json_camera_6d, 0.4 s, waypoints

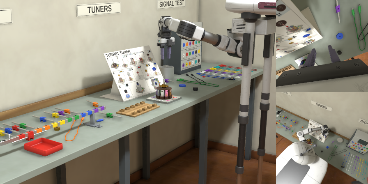R 175 -221 2739, 1 97 24, 79 -16 59, 41. Base. Camera 659, -1 -97 -24
{"arm": {"position": [0.175, -0.221, 2.739], "rotation": [-0.615, -0.183, 0.767, 0.789, -0.159, 0.594], "gripper": 0.041}, "base": [0.000, 0.000, 0.000]}

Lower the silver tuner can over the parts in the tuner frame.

{"arm": {"position": [0.188, -0.247, 2.881], "rotation": [-0.615, -0.189, 0.766, 0.789, -0.166, 0.592], "gripper": 0.044}, "base": [0.000, 0.000, 0.000]}
